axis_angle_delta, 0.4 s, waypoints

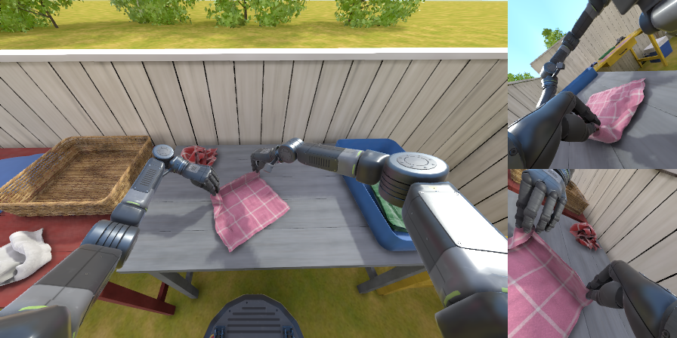R 615 -13 848, 11 13 -99, 63 76 17, 0, tips 15 46 125, 23 52 126, 6 51 127, -13 47 122, -28 49 109. L 497 159 847, -11 -42 -90, 23 87 -44, 0, tips 12 -46 123, 22 -49 125, 6 -53 129, -12 -47 122, -27 -49 110. Base. Head 0 43. Camera 98 1 1383, 70 0 -71, 0 -100 0

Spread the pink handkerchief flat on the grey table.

right position: 0.5 0.3 -0.5; rotation: -0.73 0.68 -0.04 0.7; thumb: 0.4 3.6 -1.9; index: -0.4 -2.4 -1.1; middle: -0.1 -1.4 -0.8; ring: 0.0 0.0 0.0; little: 0.0 0.0 0.0
left position: 0.5 0.3 -0.3; rotation: 0.53 -0.07 0.85 0.1; thumb: 0.8 -3.2 -1.8; index: -0.3 2.0 -1.0; middle: -0.1 1.6 -0.9; ring: 0.0 0.0 0.0; little: 0.0 0.0 0.0
base: 0.0 0.0 0.0
